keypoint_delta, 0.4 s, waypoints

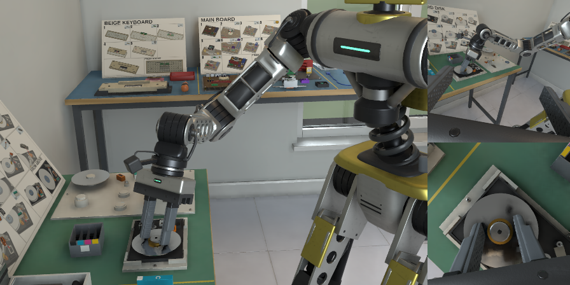R -126 491 817, -21 92 -33, -84 0 55, 38. L 310 253 618, -73 10 67, 68 3 73, 110. Base. Camera 1327, -1 35 94, 100 3 0

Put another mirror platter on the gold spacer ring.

R484463526495500497493500509 L500500500 B500500500
